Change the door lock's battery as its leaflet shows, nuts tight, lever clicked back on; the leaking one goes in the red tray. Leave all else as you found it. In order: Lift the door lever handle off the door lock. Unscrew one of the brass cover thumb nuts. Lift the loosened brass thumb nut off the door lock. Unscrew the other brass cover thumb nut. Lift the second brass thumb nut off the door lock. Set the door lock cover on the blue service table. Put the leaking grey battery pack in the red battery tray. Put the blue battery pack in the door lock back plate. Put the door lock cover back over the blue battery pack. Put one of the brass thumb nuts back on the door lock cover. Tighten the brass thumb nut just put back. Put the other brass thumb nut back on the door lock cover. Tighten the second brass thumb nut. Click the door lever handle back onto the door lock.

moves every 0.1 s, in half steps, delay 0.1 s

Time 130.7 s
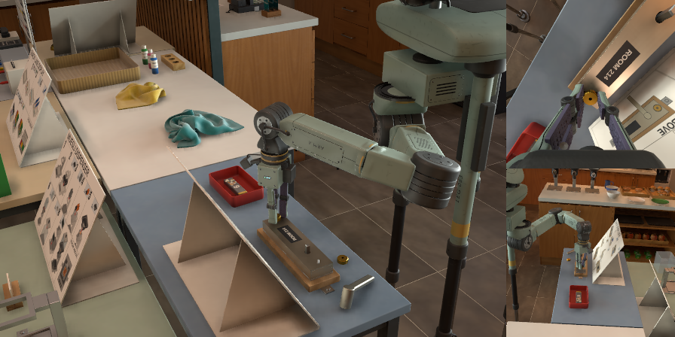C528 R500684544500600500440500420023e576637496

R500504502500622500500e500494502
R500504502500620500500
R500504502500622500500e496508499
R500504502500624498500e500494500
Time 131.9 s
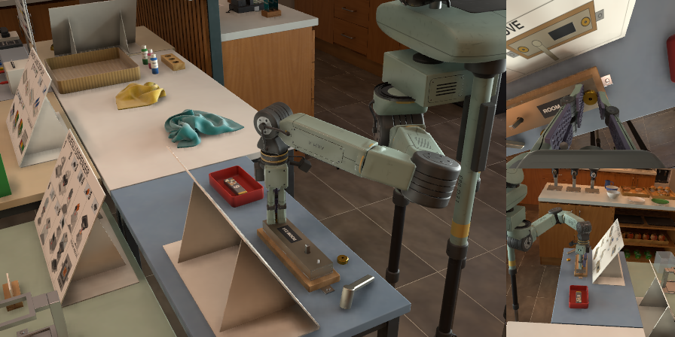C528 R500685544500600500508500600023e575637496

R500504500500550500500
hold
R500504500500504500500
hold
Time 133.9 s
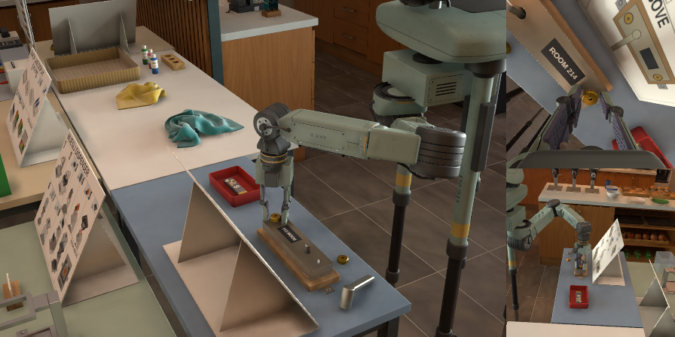C528 R500685544500600500400500499033e578621499

R500500498500386500500e501490504
R500500498500386500500e498508498
R500498500500384500500e500500500
R500498502500386500500e500502498
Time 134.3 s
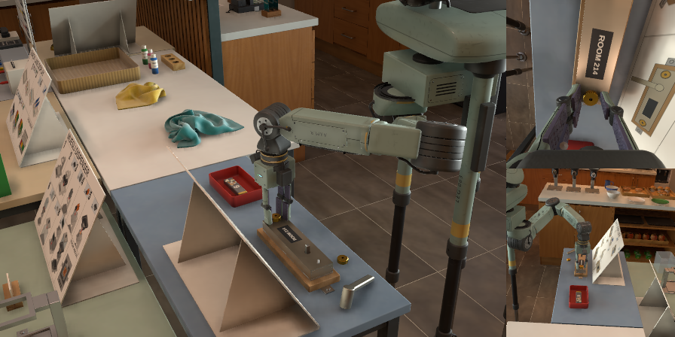C528 R500685544500600500433500425033e579621499

R500500500500386500500e502498500
R500500500500388500500e498506498
R500500500500386500500e500504498
R500500500500386502500e502494502
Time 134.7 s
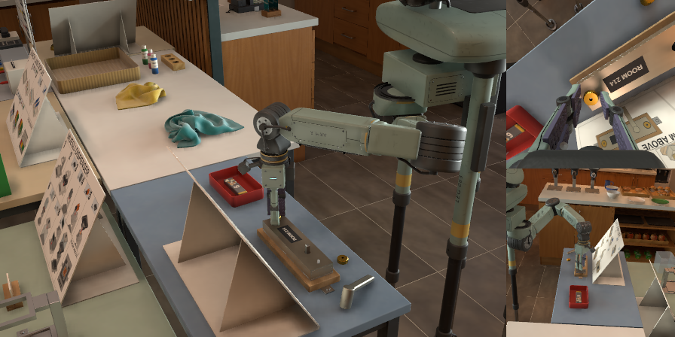C528 R500685544500600500509500400033e578621499

R500500500500386500500e500500500
R500500500500388500500
R500500500500386500500e500502500
R502498500500386500500e500500500
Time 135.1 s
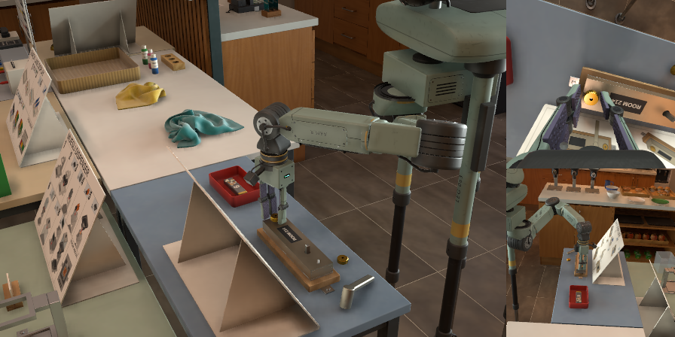C528 R500685544500600500580500440033e579620500

R500498500500386500500e497514496
R500500500500386500500e500498500
R500502500500390500500
R500500500500404500500e505470511
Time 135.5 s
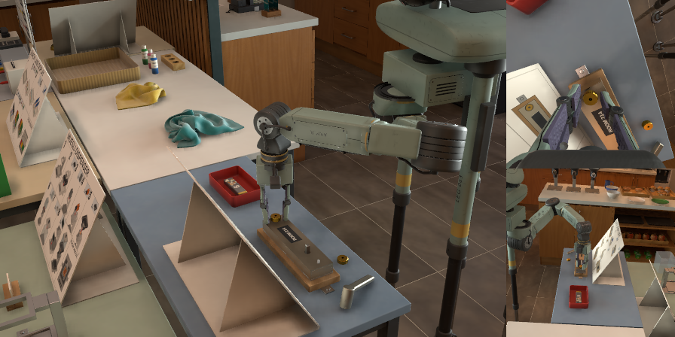C528 R500685544500600500598500519033e579618500

R500498500500424500500e500502500
R500500500500454500500e497520494
hold
hold
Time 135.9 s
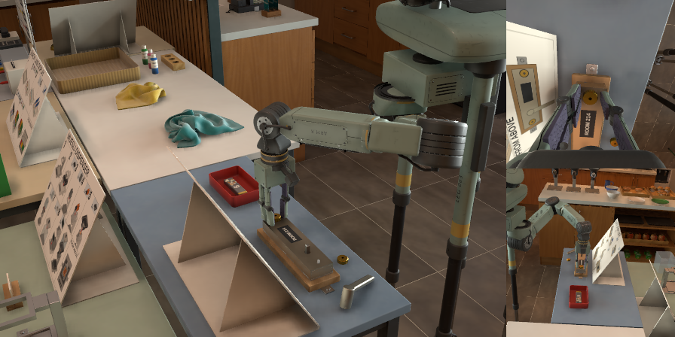C528 R500685544500600500585500552033e579620500

hold
R500500500500500500483
hold
hold
hold
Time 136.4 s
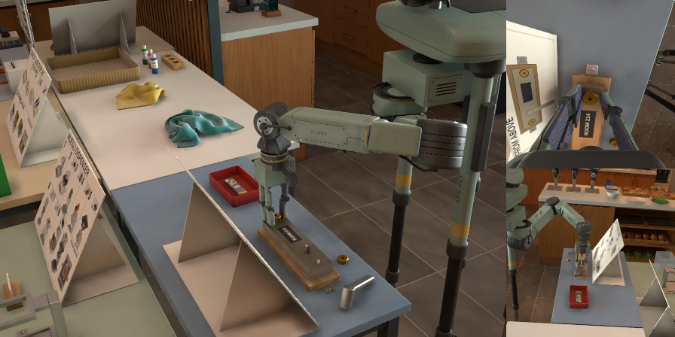C528 R500685544500600500585500552025e579619500

hold
hold
R500500500500500500491
hold
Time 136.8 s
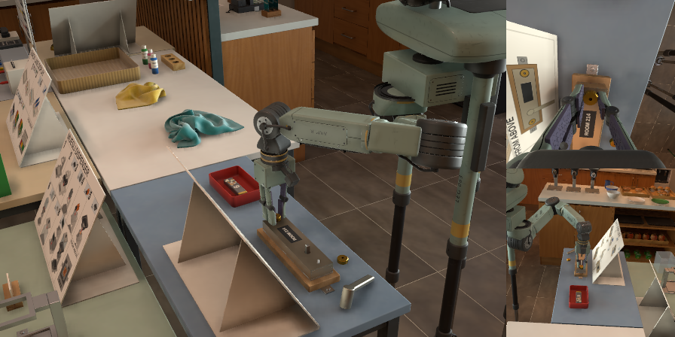C528 R500685544500600500585500552023e579619500

R500500500500520500500
R500500500500556500500
R500500500500590500500
R500500500500608500500e492544487
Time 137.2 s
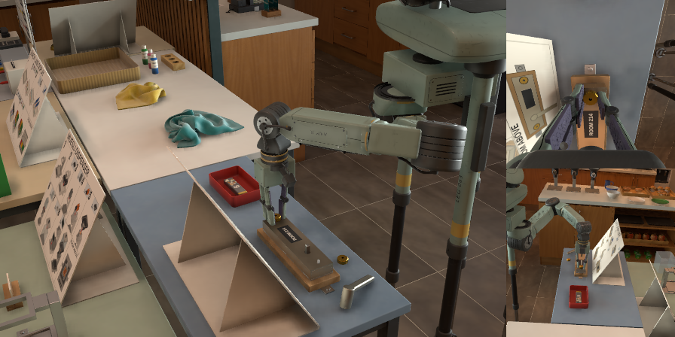C528 R500685544500600500596500527023e578623499

R500500500500616500500
R500500500500618500500
R500500500500618500500
R500500500500618500500e487542494
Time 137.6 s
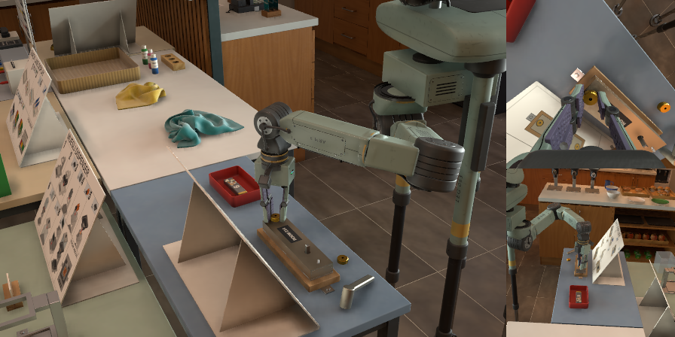C528 R500685544500600500584500446023e577632496

R500500500500618500500
R500500500500620500500e494514499
R500500502500618500500e500498500
R500500502500620500500
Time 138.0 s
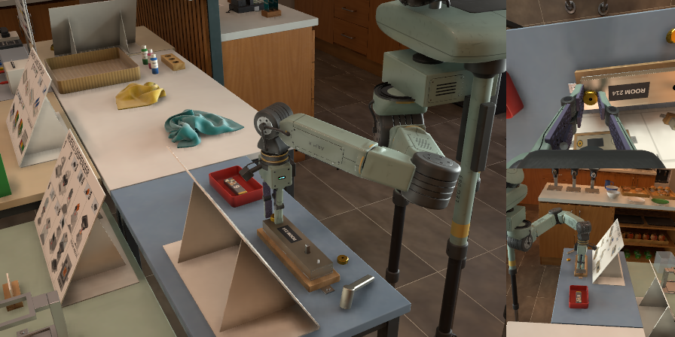C528 R500685544500600500513500401023e576636496

R500500502500622500500e498496502
R500500502500622500500
R500500502500620500500e494504501
R500500502500620500500e500492502
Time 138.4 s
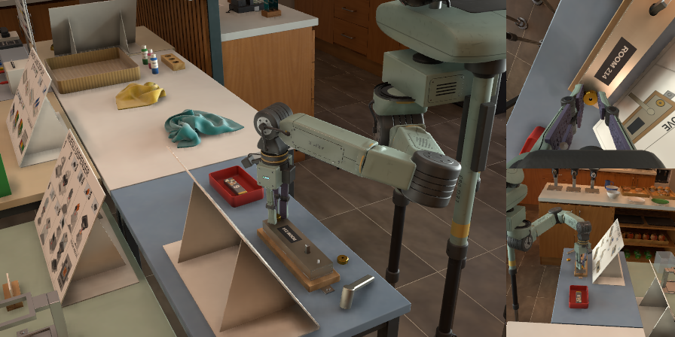C528 R500685544500600500433500426023e575638495

R500500502500622500500
R500500502500620500500e502494500
R500500502500622500500e500490502
R500500502500622500500
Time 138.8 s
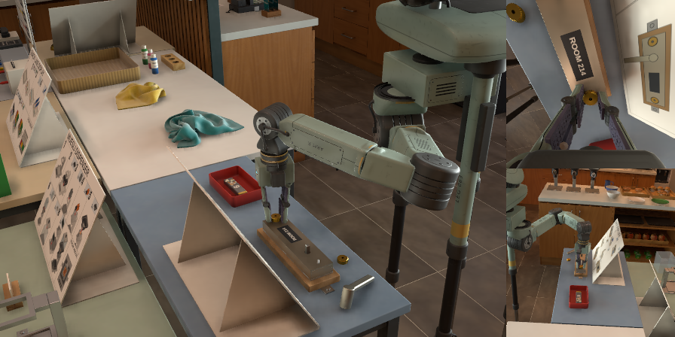C528 R500685544500600500400500504023e575636496

R502500502500620500500e500502500
R502500502500618500500e500494502
R502500502500622500500
R502500502500618500500e500502500
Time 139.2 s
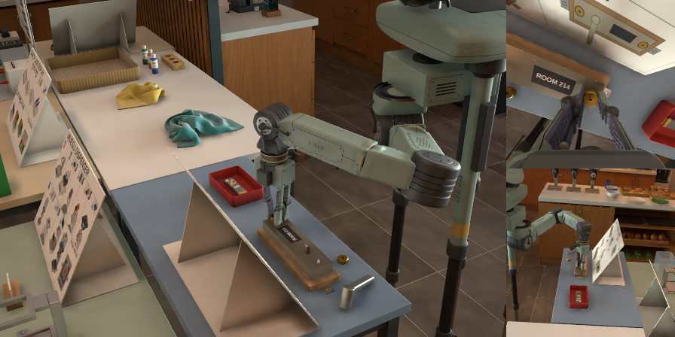C528 R500685544500600500440500580023e575638495

R502500502500612498500e500494500
R502500500500598498500
R502500500500566500500
R502500500500532500500
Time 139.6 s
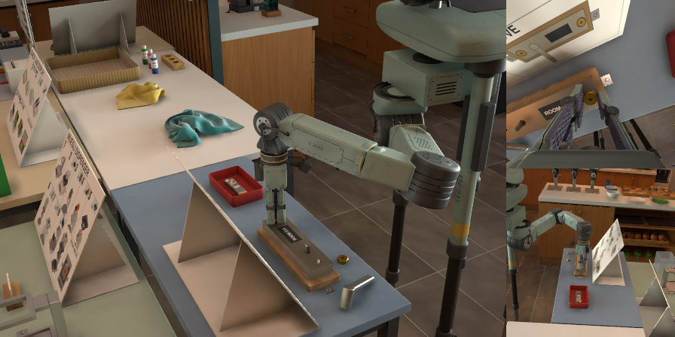C528 R500685544500600500511500599023e575639495

hold
hold
R502500500500500498510
hold
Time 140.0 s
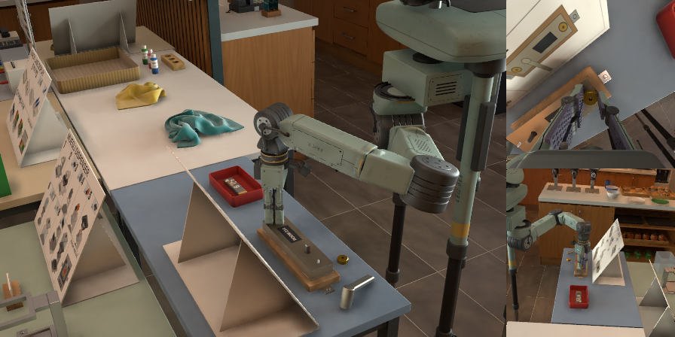C528 R500685544500600500518500598023e575639495

R500500500
hold
R500500500500492500500
R500500500500462500500
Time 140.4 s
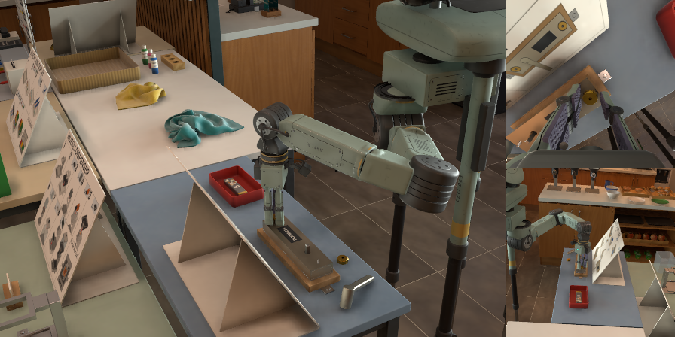C528 R500685544500600500518500598033e575639495

R500500500498426500500
R500500500498400500500
R500500500500386502500
R500500500500382502500
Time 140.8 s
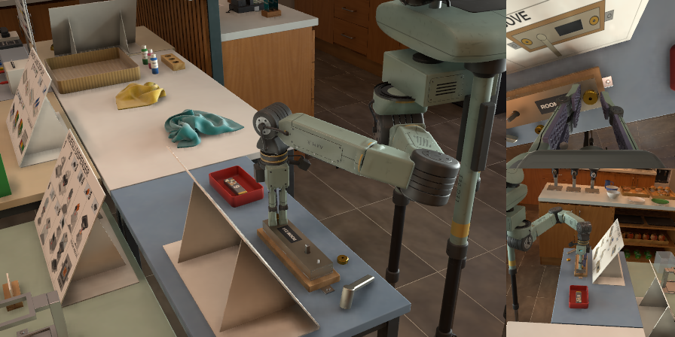C528 R500685544500600499461501592033e576633496

R500500500500382500500e511456509
R500498500502380500500
R500498500502380502500
R500498500500382502500
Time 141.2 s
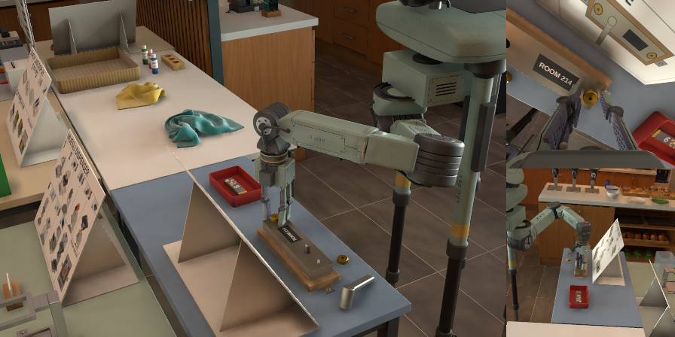C528 R500685544500600500405500530033e578624498

R500500500500380500500e501480506
R500500500500380500500e502490502
R500500500500382500500e500498500
R500500500500380500500e502498500
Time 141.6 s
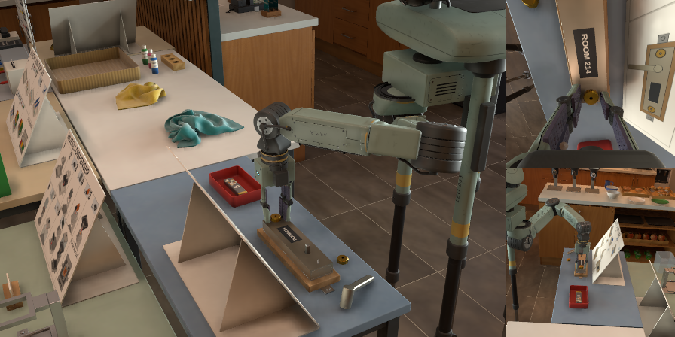C528 R500685544500600500416500446033e579620500

R500500500500380500500e500506498
R500500498500380500500e502498500
R500500500500380500500e500504498
R500500500500378500500e500500500
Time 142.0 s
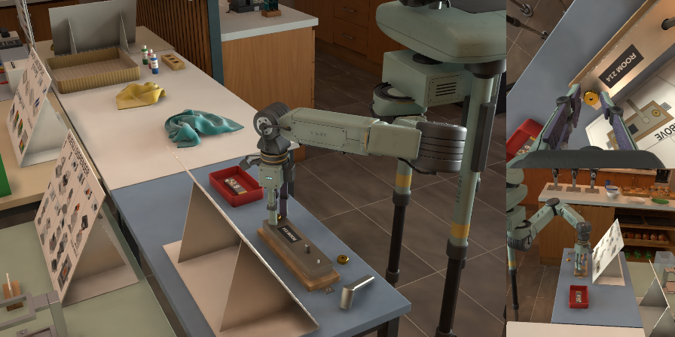C528 R500685544500600500487500401033e579621499

R500500500500378502500e502494502
R500500500500380500500e502498500
R500500500500380500500e500498500
R498500500500378500500e498506498
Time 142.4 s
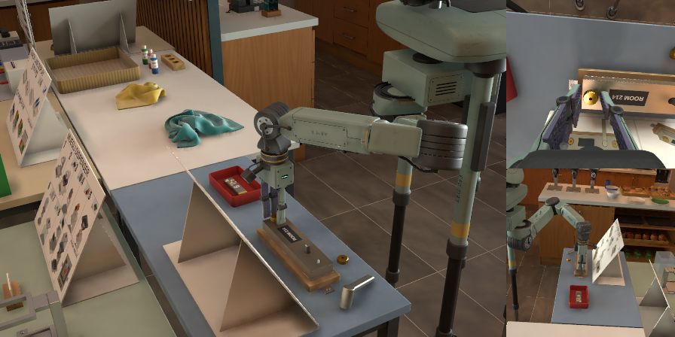C528 R500685544500600500568500427033e579620500

R500498500500378500500e500498500
R500500500500382500500e500504498
R500500500500382500500
R500500502500396500500e503474510
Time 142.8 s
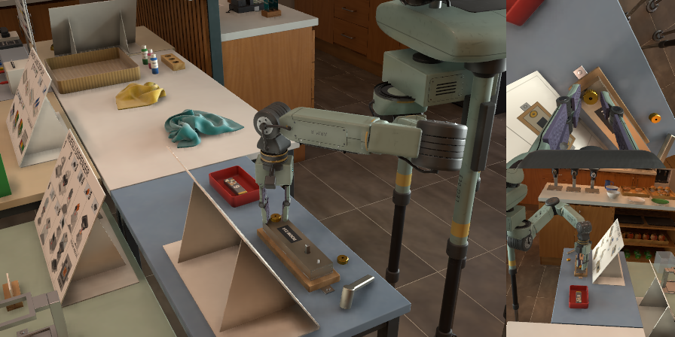C528 R500685544500600500600500506033e579619500

R502498500500418500500
R500500500500452500500
hold
hold
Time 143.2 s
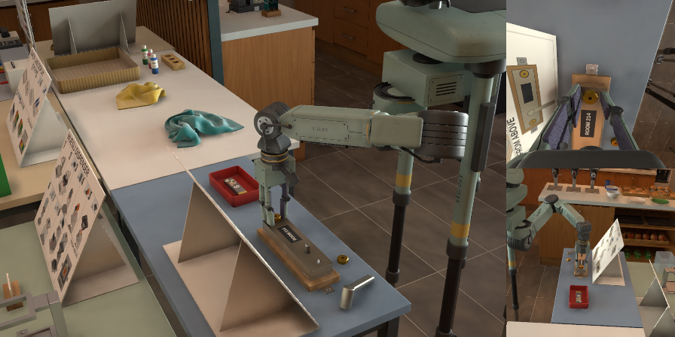C528 R500685544500600500585500553033e579615502

hold
R500500500500500500483
hold
hold
hold
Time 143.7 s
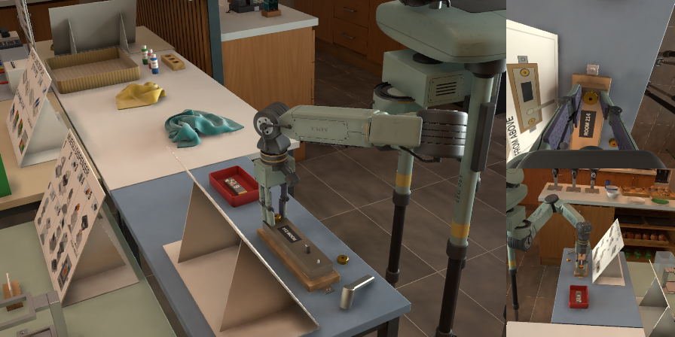C528 R500685544500600500585500553024e579615502

hold
hold
R500500500500500500492
hold
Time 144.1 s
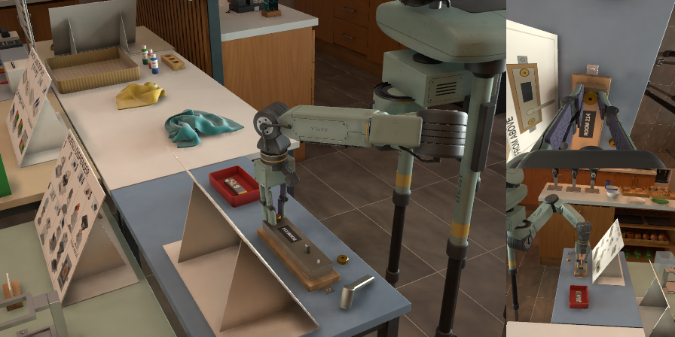C528 R500685544500600500585500553023e579615502

R500500500500520500500
R500500500500556500500
R500500500500588500500
R500500500500608500500e492548483
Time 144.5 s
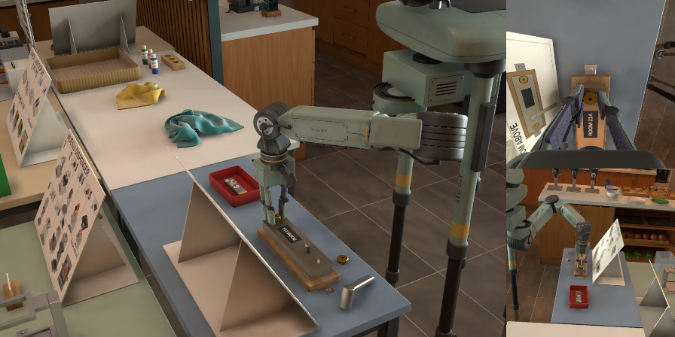C528 R500685544500600500596500529023e579619500

R500500500500616500500
R500500500500620500500
R500500500500620500500
R498500500500620500500
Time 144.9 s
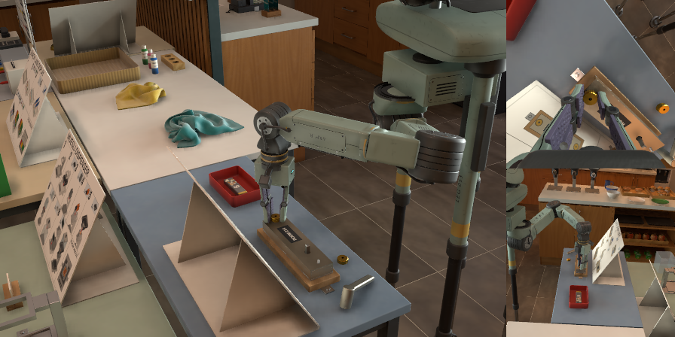C528 R500685544500600500585500447023e577628497

R498500500500620500500e489546491
R498500500500622500500
R498500502500618500500
R498500502500618500500e498504500
